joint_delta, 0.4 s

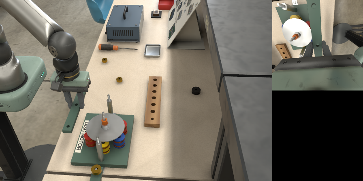R joints 51 19 22 105 -8 57 63, 436 -261 157, 0 0 -100, -100 -1 0, 28. Torso joints 525. Camera 726 -932 782, -10 76 -64, 99 10 -4

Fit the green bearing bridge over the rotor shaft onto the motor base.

R432597487336475570544473
